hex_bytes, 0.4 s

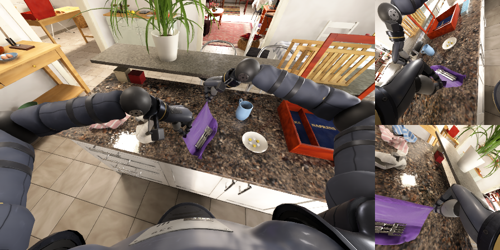R 98 392 467, -6 100 7, -68 -10 72, 0, tips 11 41 126, 17 50 125, 6 45 63, -10 43 56, -21 41 51. L -10 392 277, 9 100 4, -91 10 -41, 0, tips 16 -39 124, 16 -52 126, 7 -45 63, -10 -43 56, -22 -42 51. Base. Head -6 52. Camera 546, 0 78 62, 100 0 0

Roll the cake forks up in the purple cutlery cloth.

800800800800800800FFF8008008008008008008008008008008008008008008008057F17F5800800800FE6800800800800800800800800800800800800800800800800800800800800
